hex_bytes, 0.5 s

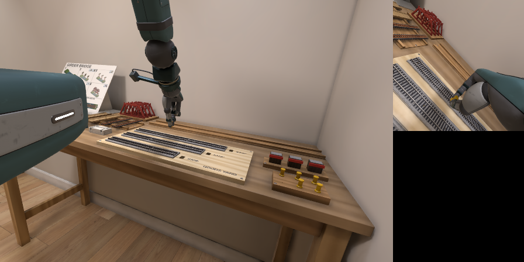R -73 147 598, 0 100 0, 29 0 96, 0, tips 15 38 123, 16 55 125, 7 45 63. Base. Camera 226, 2 27 96, 100 -8 0

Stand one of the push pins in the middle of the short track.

C9B7CB8567FD7F75F2FFF800800800800800800800800800800800800
